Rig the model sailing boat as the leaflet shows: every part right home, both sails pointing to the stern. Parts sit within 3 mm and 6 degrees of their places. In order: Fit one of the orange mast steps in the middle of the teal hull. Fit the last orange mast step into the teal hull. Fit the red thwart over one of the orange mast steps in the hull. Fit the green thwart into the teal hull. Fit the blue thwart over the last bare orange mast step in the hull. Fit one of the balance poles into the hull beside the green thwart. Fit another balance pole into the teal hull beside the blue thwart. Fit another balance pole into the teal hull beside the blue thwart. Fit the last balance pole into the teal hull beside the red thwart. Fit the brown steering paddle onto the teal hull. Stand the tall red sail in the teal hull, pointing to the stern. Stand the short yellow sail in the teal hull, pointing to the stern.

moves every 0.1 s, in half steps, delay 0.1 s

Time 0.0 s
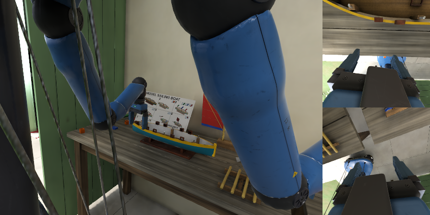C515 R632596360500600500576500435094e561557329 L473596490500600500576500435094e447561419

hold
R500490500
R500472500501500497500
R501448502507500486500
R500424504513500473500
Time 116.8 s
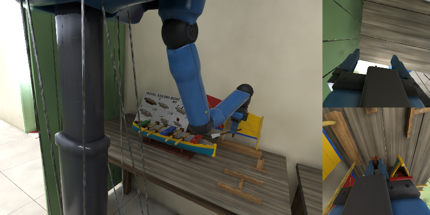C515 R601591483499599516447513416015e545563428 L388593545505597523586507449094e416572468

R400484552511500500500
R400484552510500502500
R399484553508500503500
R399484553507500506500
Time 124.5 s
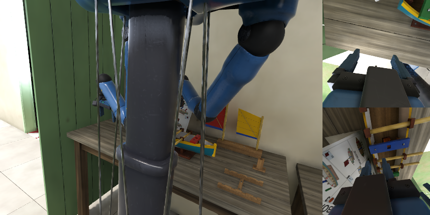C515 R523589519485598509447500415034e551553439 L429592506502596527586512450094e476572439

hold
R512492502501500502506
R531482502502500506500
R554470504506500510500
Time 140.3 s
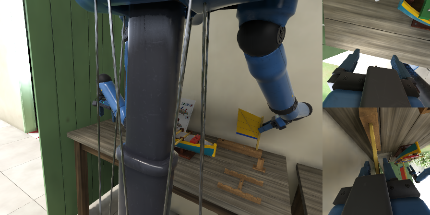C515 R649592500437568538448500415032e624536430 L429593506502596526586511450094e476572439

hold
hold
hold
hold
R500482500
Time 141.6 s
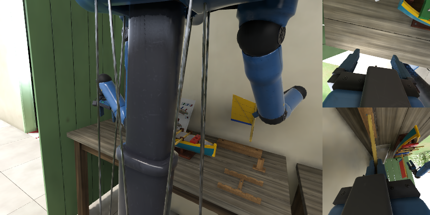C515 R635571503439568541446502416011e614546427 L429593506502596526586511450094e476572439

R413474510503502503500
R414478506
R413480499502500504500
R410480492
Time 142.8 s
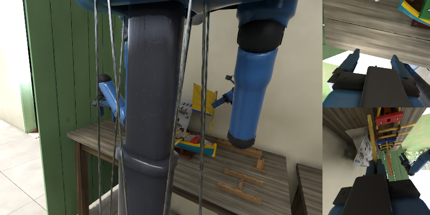C515 R572559492436565541447501415011e580567411 L429593506502596526586511450094e476572439

R414500460499498503500
R438508472
R465514484
R486512493
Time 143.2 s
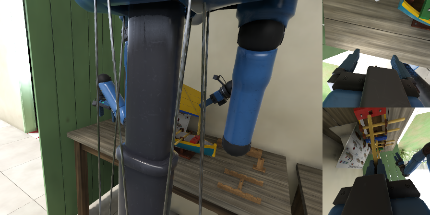C515 R555560485435565540448500415011e572570402 L429593506503596526586511450094e476572439

hold
R501500502
hold
hold
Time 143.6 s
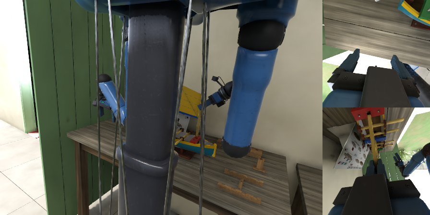C515 R555561484435565540448500415011e571571400 L429593506502596526586511450094e476572439

hold
R500506500
R501514502
R501518502
R500518500
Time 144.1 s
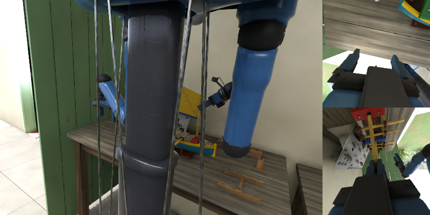C515 R554563485435565540448500415011e571571400 L429593506502596526586511450094e476572439

R500522500
R500526500
R500526500
R499526498
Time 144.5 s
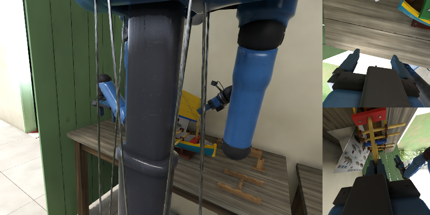C515 R554568485435565540448500415011e570571397 L429593506502596526586511450094e476572439

R499524498
R500522500
R498524501
R498526501
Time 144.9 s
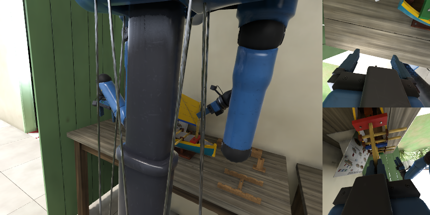C515 R554573485435565540448500415011e569572394 L429593506502596526586511450094e476572439

R498524501
R498518501
hold
R500502500
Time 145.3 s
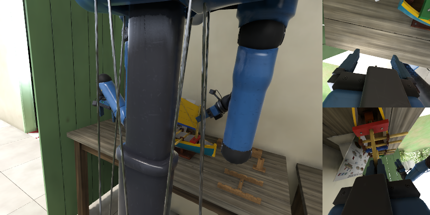C515 R554578485435565540448500415011e568572392 L429593506502596526586511450094e476572439

hold
hold
R500500500
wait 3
R500500500500500500529
hold
hold
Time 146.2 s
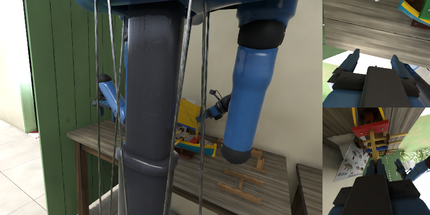C515 R554578485435565540448500415011e568572392 L429593506502596526586511450094e476572439

hold
hold
hold
hold
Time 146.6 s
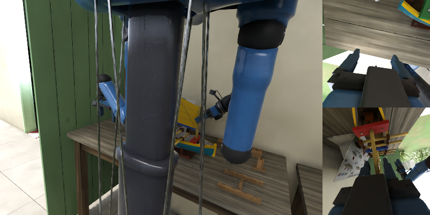C515 R554578485435565540448500415040e568572392 L429593506502596526586511450094e476572439

hold
R504496498
R512488493502502499500
R527476487504504500500
R541460479507506501500
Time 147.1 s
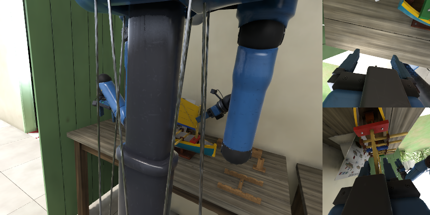C515 R556577484435564541447501415040e568572392 L429593506502596526586511450094e476572439

R551452472509508501540
R560452466509508501540
R565458464509508501540
R570468464509508501540
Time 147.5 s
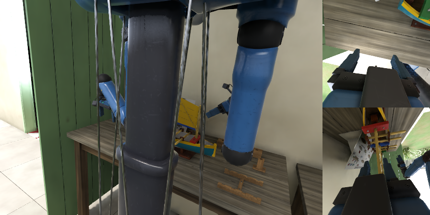C515 R568567477438561549442506419045e569572390 L429593506503596527586511450094e476572439

R564478467506508500540
R548486474504506500527
R530492483
R514496492
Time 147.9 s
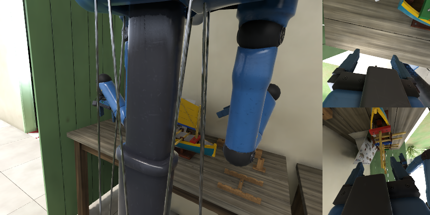C515 R580562470440558555438510422080e569572389 L429593506503596526586511450094e476572439

hold
hold
hold
hold
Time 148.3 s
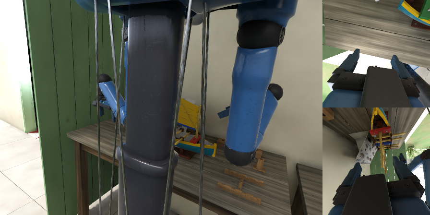C515 R581562470440558555438510422094e570572390 L429593506502596526586511450094e476572439

R500500500
hold
hold
hold
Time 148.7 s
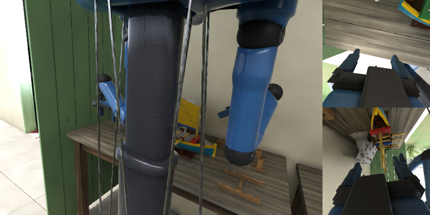C515 R581562470440558555438510422094e570572390 L429593506502596526586511450094e476572439

done
